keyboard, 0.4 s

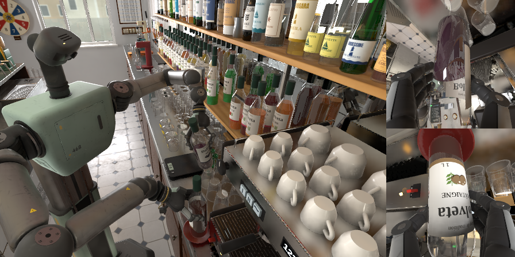R 27 704 563, 81 58 8, -10 1 99, 61, tips 0 -42 145, 23 39 147, 0 37 147, -23 30 146. L 35 559 776, 4 79 -61, 96 -19 -19, 62, tips 0 41 144, 23 -38 146, 0 -38 146, -23 -38 146. Camera 850, 0 52 86, 100 0 0

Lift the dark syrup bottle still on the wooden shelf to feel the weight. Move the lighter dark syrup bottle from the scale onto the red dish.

R> r4 x15 L> x15
